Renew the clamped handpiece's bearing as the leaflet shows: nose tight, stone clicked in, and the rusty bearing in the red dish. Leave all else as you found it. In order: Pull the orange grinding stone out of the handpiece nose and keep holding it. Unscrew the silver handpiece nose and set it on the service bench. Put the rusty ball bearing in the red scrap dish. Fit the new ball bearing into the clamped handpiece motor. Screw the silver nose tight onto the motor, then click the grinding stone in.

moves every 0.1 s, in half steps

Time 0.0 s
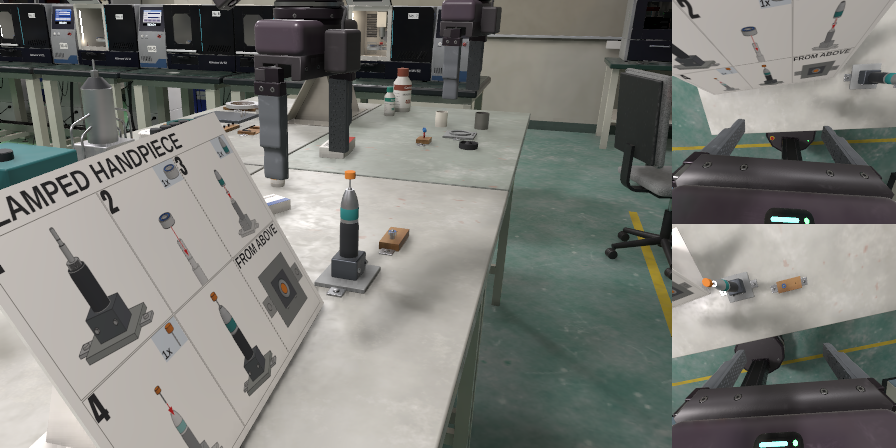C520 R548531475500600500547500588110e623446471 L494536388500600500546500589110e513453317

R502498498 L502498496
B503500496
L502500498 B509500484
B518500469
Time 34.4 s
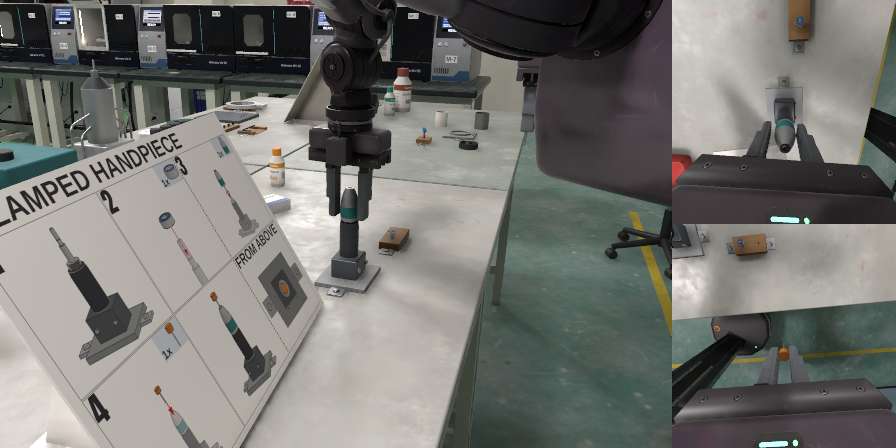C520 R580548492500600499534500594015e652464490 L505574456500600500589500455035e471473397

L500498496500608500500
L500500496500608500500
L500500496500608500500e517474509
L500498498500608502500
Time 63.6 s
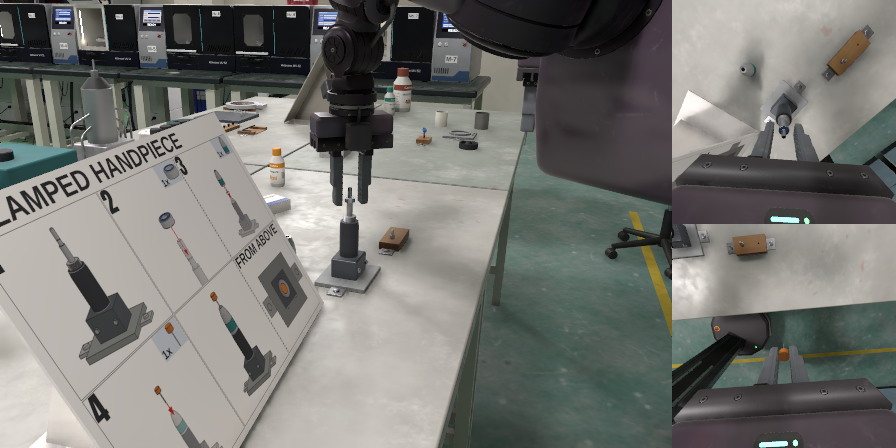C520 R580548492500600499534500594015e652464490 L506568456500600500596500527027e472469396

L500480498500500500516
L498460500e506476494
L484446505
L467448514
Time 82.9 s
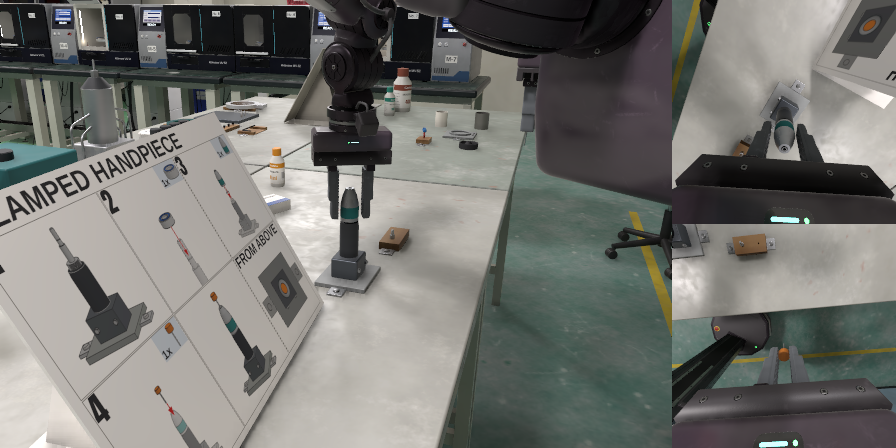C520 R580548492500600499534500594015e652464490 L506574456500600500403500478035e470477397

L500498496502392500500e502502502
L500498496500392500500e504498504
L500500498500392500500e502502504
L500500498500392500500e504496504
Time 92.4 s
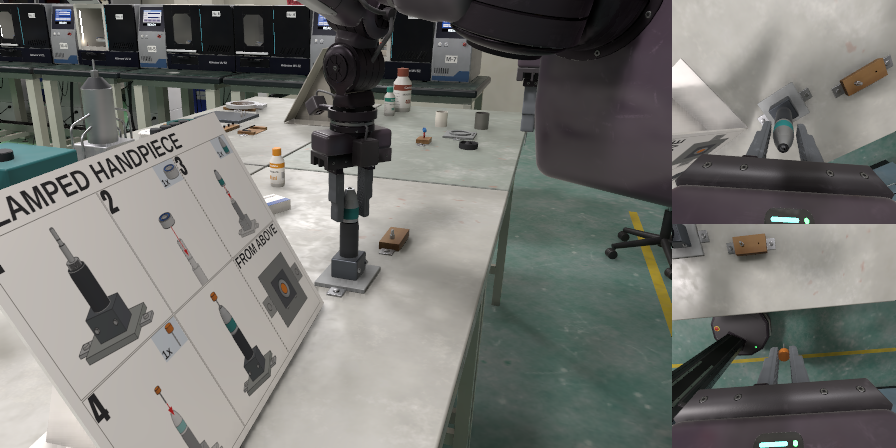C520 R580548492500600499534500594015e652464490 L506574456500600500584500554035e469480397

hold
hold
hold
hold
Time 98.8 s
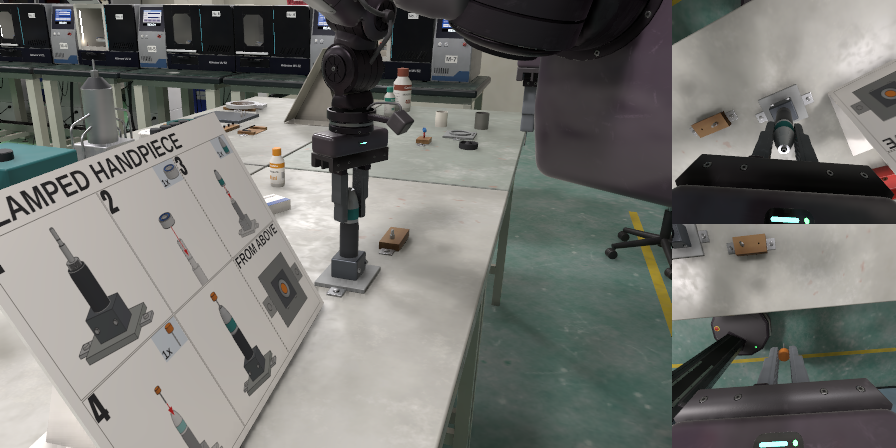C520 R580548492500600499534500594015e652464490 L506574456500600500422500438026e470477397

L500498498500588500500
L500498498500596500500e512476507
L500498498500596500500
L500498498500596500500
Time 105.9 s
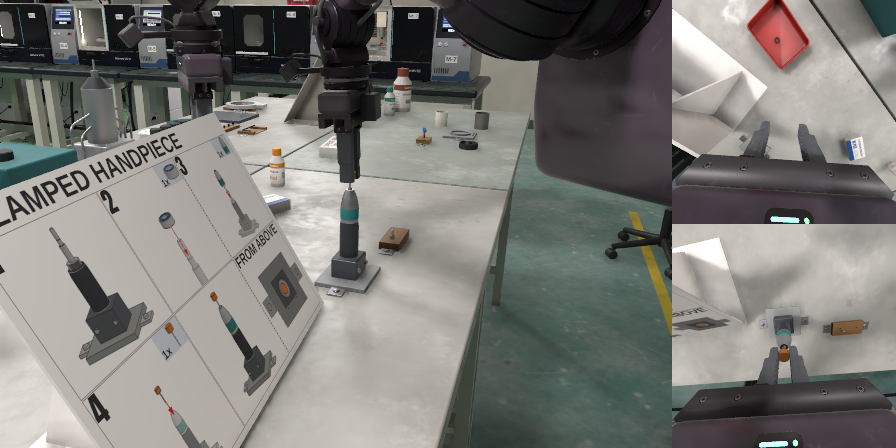C520 R506560456505600498534500594015e572465472 L452549460500600500465500594040e474459390

R504496498
R504492498
hold
hold
R504498498
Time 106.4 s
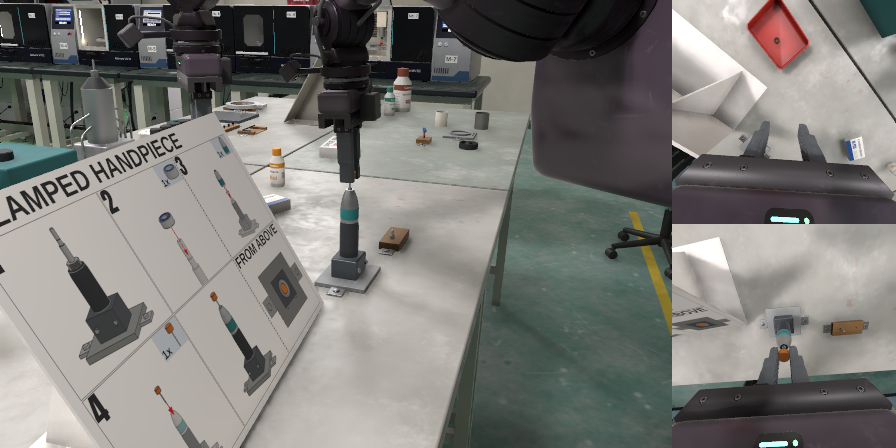C520 R505560456505600498534500594015e572465473 L452548460500600500465500594040e473459389

hold
hold
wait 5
R504498500500500500516
hold
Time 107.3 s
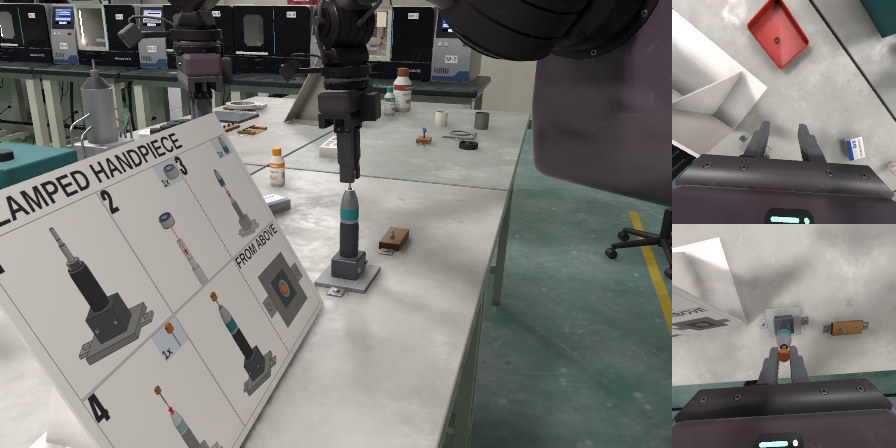C520 R506560456505600498534500594015e572465473 L452548460500600500465500594040e473459389

hold
hold
hold
hold
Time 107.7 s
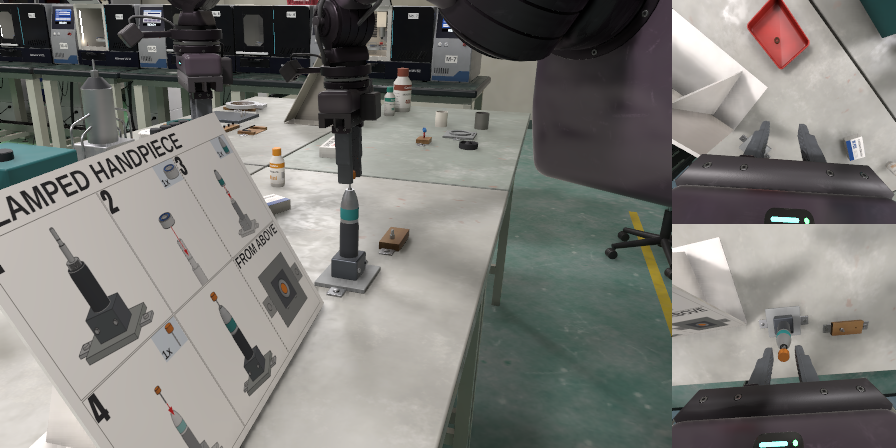C520 R506559456505600498534500594031e572465473 L452548460500600500465500594040e473459389

R502494498500500500520
R504472498
R512450501
R537440515500500502500
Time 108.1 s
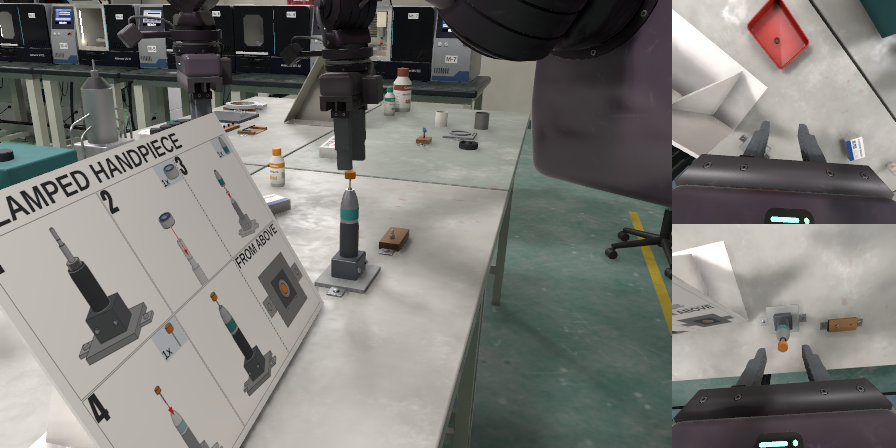C520 R507552457505600498534500594051e574462473 L452548460500600500465500594040e473459389

R564440529502500504500
R581450538502500506500e584452534
R585464538502500504500e586454526
R570476529502500504500e568474523
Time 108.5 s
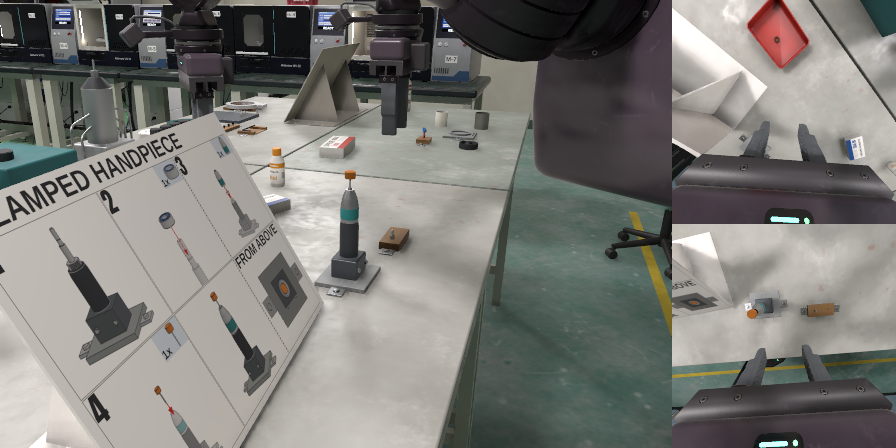C520 R524542465501600499534500594051e592452481 L452548460500600500465500594040e474459389

R547486520e547490518
R523494510
R506498500500500500500
hold
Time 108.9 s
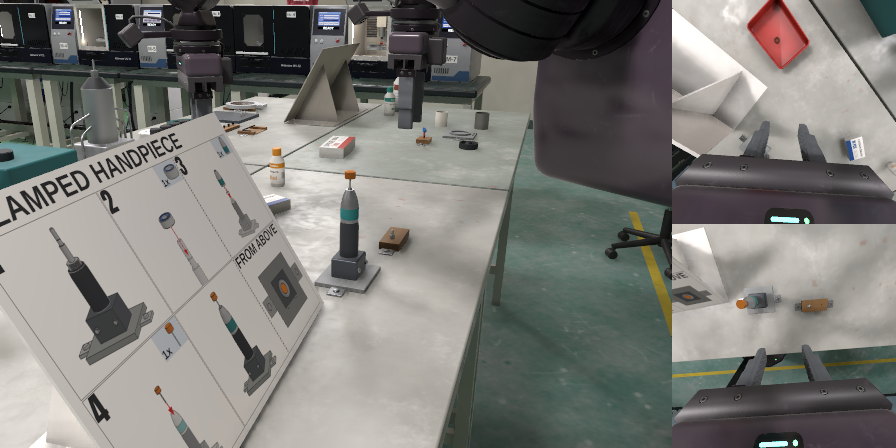C520 R528541467500600500534500594051e599451483 L452548460500600500465500594040e474459389

hold
hold
hold
hold
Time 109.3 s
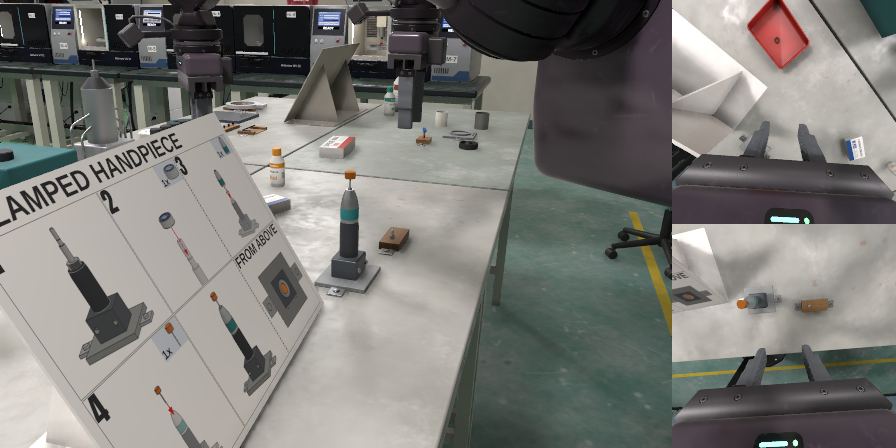C520 R528541467500600500534500594051e599451483 L452548460500600500465500594040e473459389

hold
L502498498
hold
hold
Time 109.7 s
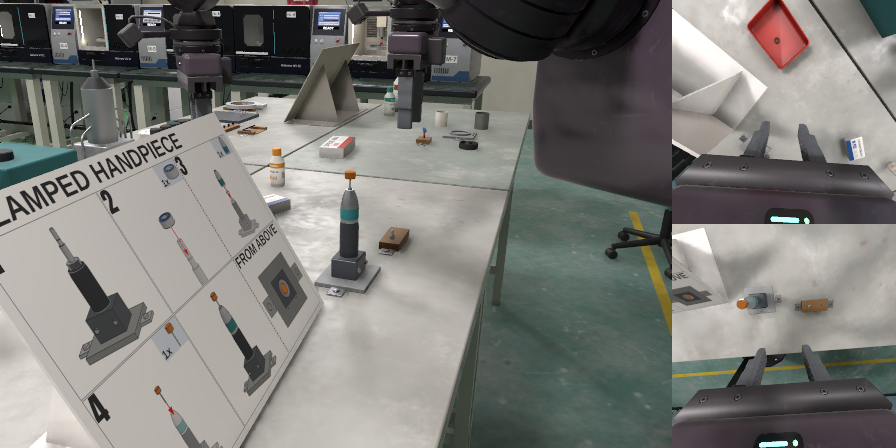C520 R528541467500600500534500594051e599451483 L452548460500600500465500594040e473459389

hold
hold
hold
hold
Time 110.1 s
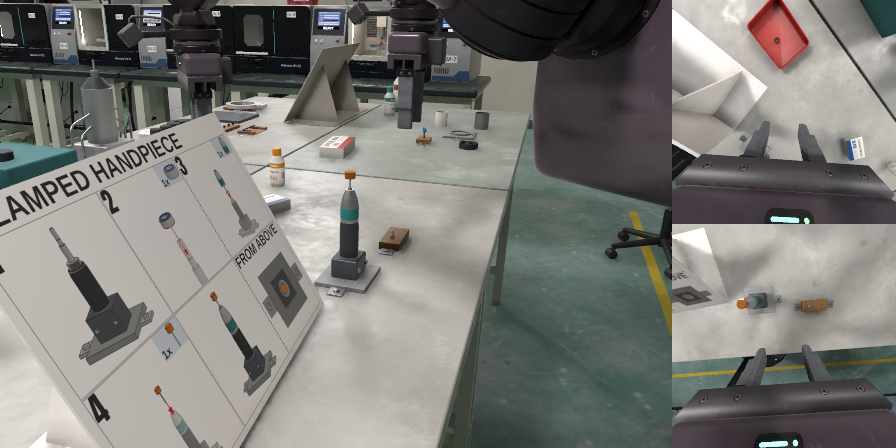C520 R528541467500600500534500594051e599451483 L452548460500600500465500594040e473459389

done
